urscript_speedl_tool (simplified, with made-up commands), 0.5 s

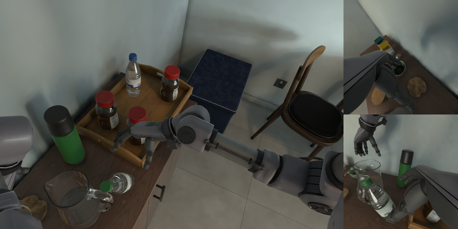R -48 629 331, -35 86 -37, -87 -15 48, 92, tips 15 -7 124, 25 100 126, 5 100 125, -16 100 121, -39 98 105. L -349 617 213, -4 97 22, 58 -16 80, 96, tips 15 12 123, 26 -105 124, 5 -106 125, -16 -106 122, -40 -102 103. Base. Camera 828, 9 78 62, 99 -11 0

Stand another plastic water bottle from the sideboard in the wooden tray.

right: speedl(in_tool([0.024, 0.016, 0.010, 0.14, -0.22, -0.21]), a=5)
right: rq_move(11)
right: set_thumb([0.000, 0.000, 0.000])
right: set_index([0.000, 0.000, 0.000])
right: set_middle([0.000, 0.000, 0.000])
right: set_ring([0.000, 0.000, 0.000])
right: set_little([0.000, 0.000, 0.000])
left: speedl(in_tool([0.000, 0.000, 0.000, 0.00, 0.00, 0.00]), a=5)
left: rq_move(0)
left: set_thumb([0.000, 0.000, 0.000])
left: set_index([0.000, 0.000, 0.000])
left: set_middle([0.000, 0.000, 0.000])
left: set_ring([0.000, 0.000, 0.000])
left: set_little([0.000, 0.000, 0.000])
set_base([0.000, 0.000, 0.000])
